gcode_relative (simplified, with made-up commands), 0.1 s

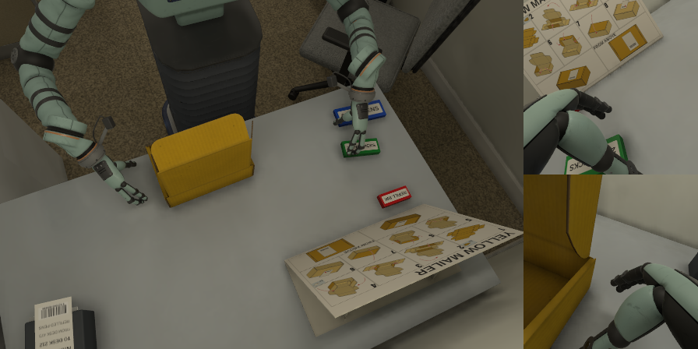R 438 -302 865, 1 50 -87, 100 -1 0, 81, tips 13 -11 103, 18 89 104, 4 90 105. L 500 247 868, 1 -28 -96, -100 1 -1, 81, tips 12 9 104, 18 -87 105, 3 -88 105. Base. Camera 844 -183 1760, -33 19 -93, 36 93 6

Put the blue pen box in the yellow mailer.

T2 G91 G1 X-12.9 Y18.0 Z0.1 A3.9 B-0.1 C-0.8 S80.6
